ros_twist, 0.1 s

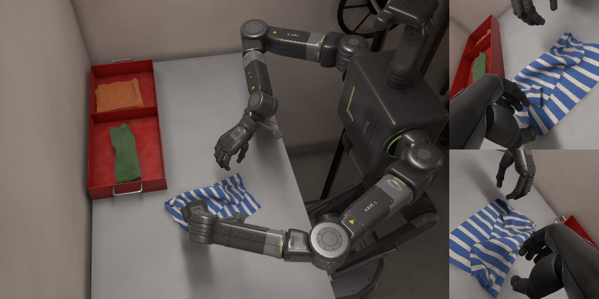R 443 -50 109, 7 3 -100, 91 40 8, 33, tips 15 23 124, 21 71 125, 4 71 126, -13 72 122, -28 74 109. L 579 127 77, 1 -5 -100, -4 100 -5, 31, tips 15 -24 124, 21 -70 125, 4 -70 126, -13 -71 122, -28 -72 109. Base. Camera 647 752 1234, -13 -60 -79, -98 21 0

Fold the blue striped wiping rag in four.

right_twist: {linear: {x: -0.055, y: 0.133, z: -0.054}, angular: {x: -0.02, y: 0.04, z: -0.35}}
right_gripper: {position: 0.033}
right_thumb: {thumb_x: 0.000, thumb_y: 0.000, thumb_z: 0.000}
right_index: {index_x: 0.000, index_y: 0.000, index_z: 0.000}
right_middle: {middle_x: 0.000, middle_y: 0.000, middle_z: 0.000}
right_ring: {ring_x: 0.000, ring_y: 0.000, ring_z: 0.000}
right_little: {little_x: 0.000, little_y: 0.000, little_z: 0.000}
left_twist: {linear: {x: 0.007, y: -0.016, z: -0.033}, angular: {x: -0.01, y: -0.01, z: -0.07}}
left_gripper: {position: 0.031}
left_thumb: {thumb_x: 0.000, thumb_y: 0.000, thumb_z: 0.000}
left_index: {index_x: 0.000, index_y: 0.000, index_z: 0.000}
left_middle: {middle_x: 0.000, middle_y: 0.000, middle_z: 0.000}
left_ring: {ring_x: 0.000, ring_y: 0.000, ring_z: 0.000}
left_little: {little_x: 0.000, little_y: 0.000, little_z: 0.000}
cmd_vel: {linear: {x: 0.000, y: 0.000}, angular: {z: 0.00}}
